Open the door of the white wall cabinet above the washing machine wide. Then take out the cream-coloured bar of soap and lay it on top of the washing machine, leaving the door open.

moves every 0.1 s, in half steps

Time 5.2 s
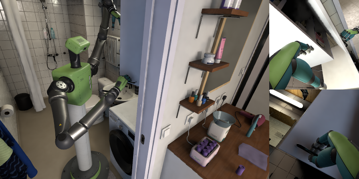C527 R493605492551527582515404523006t515536624i521557625m504557625r487555622l473557609e419648385 L469523558507600494422509562096t515512623i521394624m504394625r487393622l472396602e424546619

R461500404494484497500t502524489i499485495m500492497r501495498e425554494
R471500403495486494500t503525488l500498499e434542499
R477498402499490490500t503521490i499490495m501495498
R485496399499492490500t503521491
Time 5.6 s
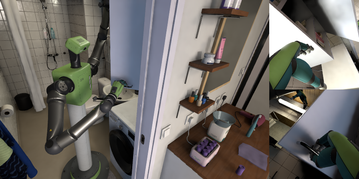C527 R485606469543528586507404528000t514542622i520550624m505550622r488553622l473554608e405658384 L469523558507600494422509562096t515512623i521394624m504394625r487393622l472396602e424546619

R491496398499494490500
R499496398501494490500i500490496
R507498399503490490500i500489496m500497499
R517498400503486492500t504521490e521504508
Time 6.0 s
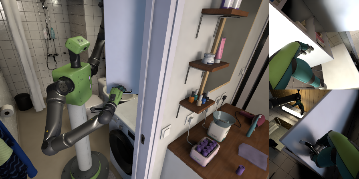C527 R486606450541525588499404528000t514542622i519550624m505550623r488555622l473554608e400661384 L469523558507600494422509562096t515512623i521394624m504394625r487393622l472396602e424546619

R523498401505484493500t504522490
R532498406508482497500i501489495m500497499
R536500409510480499500m500496499
R538500423510480501500
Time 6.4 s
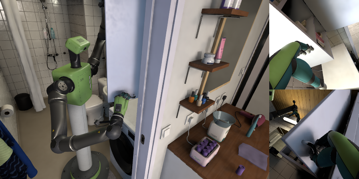C527 R492605429529518594492403521000t514542622i522549624m505550624r488555622l473554608e410659387 L469523558507600494422509562096t515512623i521394624m504394625r487393622l472396602e424546619

R533500438508482501500
R527500455504486502500t504522490
R519500468502492502500m500495497
R508498485502496502500t504522490
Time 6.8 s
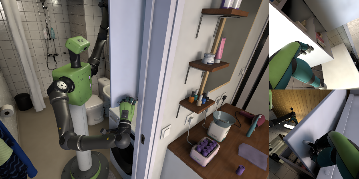C527 R498605418518513598491402514000t514543622i522548623m504550624r487555622l473554608e421654389 L469523558507600494422509562096t515512623i521394624m504394625r487393622l472396602e424546619

hold
R498498498
hold
Rm500496497l500501501 Lt500498501i500502501m500503500r500503500l500502501
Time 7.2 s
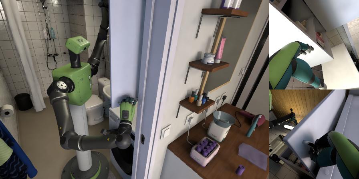C527 R498605418518512598491401514000t514543622i522548623m504550624r487555622l473554608e422654390 L469523558507600494422509562096t515512623i521394624m504394625r487393622l472396602e424546619

R498498496t502505499i499503501m499509502r500507502l498511502 L504508502495504492500t500492501i500508501m500508500r500509500l500506503
R499498494t501475505i501531506m499530505r498532504l497533501 L508516503488506485500t500489501i500511501m500512500r500512500l500508504
R499498494t499448501i500552502m499549502r499546501l497542495 L511522507484508480500t500488500i500512500m500512500r500512500
R500500496t500449498i500549498m501539499r501535498l501529494 L513526505481508478500t500488500i500511500m500512500r500512500l501505502
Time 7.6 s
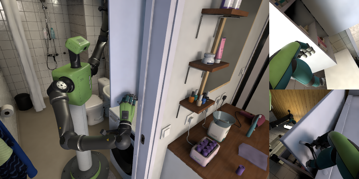C527 R498605417518512598491401514067t514507627i523589629m503589629r486593625l469592608e422654389 L471526558518597485427524564075t515498624i521409625m504408625r488408622l472404606e425552626

R499502494i498531493r502518497l502515495 L517532506479510474500t500488500i500511500m500512500r500512500l501507503
R501502490t501489497i498511496m501511497r501510497l503507497 L519534506477512472500t500486500i500512500m500512500r500512500l500512503e515580561
R498500484i499505498 L519536508477512470500t500488500i500511500m500512500r500512500l500515502
R495498474l500504498 L519536508477510470500t500490500i500512500m500512500r500512500l500512500
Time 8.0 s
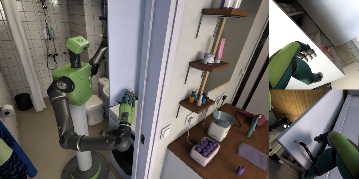C527 R498605415518513598491401514096t515488623i521603625m504605625r488606622l472602604e422653389 L475533559534589469438545564048t515484624i521422626m504422625r488422622l472417610e427568638

R491496457 L517536506475510471500t500491500i500512500m500512500r500512500l500509499
R490496443 L519538508475512471500t500491500i500506500m500505500r500505500l500510500
R486496431 L521538508477512472500t500498500i500505500m500505500r500504500l500505500
R486496425 L521538506477512472500t500497500l500505500
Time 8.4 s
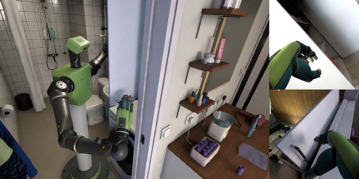C527 R495604403518512598491401514096t515488623i521602625m504606625r488607621l472604602e422648386 L480540560548573451456568558028t515475624i521432626m504432625r488432622l472429609e428588647

R486496431 L521538506477512470500t500498499i500503499m500502499
R488496445 L521540508477512470500t501489498i500506499m500503499
R493498469 L521540508477512470500t500499500i500501500m500501500
L521538506477512472500t500496499i500502499m500501500
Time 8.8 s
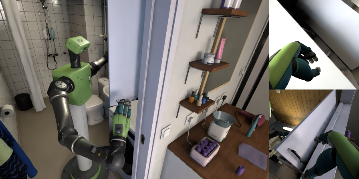C527 R493603391518512598491401514096t515488623i521602625m504606625r488607621l472604602e424643385 L484547561557551436478585548017t516469623i521437625m504435625r488433622l472432609e427609651

L523538506477512472500t499503501i500497500m500499500
L523538504477512470500
L516534498479512470500i500497501
L511526493483512470500
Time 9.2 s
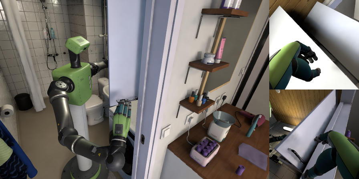C527 R493603391518513598491401514096t515488623i521602625m504606625r488607621l472604602e424642385 L489555561559523423505595532022t515472624i521434625m504435625r488433622l472432609e425626651

L504514481489512469500
L494502466497512468500
L481488454502510468500
L474478447506510467500
